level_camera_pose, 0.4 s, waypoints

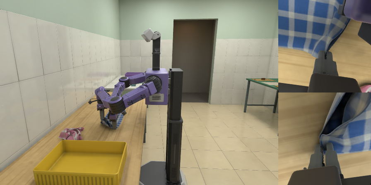R -196 600 1293, 1 100 9, 7 -9 99, 9. L -298 535 1342, 0 100 0, -7 0 -100, 2. Base. Camera 616, 0 24 97, 100 1 0
R451650573501600509507491599009 L425634586500600500493500400002 B500500500

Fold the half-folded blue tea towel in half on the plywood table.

R451650572501600509507491599029 L425634586500600500493500400000
